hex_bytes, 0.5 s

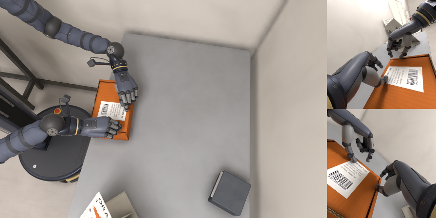R -170 830 290, 43 90 4, 90 -43 9, 14, tips 15 27 124, 15 69 126, 6 43 74, -10 40 66, -21 39 59. L -138 827 387, 2 83 -55, -44 50 74, 17, tips 17 -25 124, 15 -69 126, 6 -44 74, -10 -40 66, -22 -39 60. Base. Camera 1732, 2 91 41, 100 -2 0

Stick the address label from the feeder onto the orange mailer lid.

8087FE802800800800A637FE7E48048008008008008008008008008008008008009C983885E800800800C167EE809808800800800800800800800800800800800800800800800
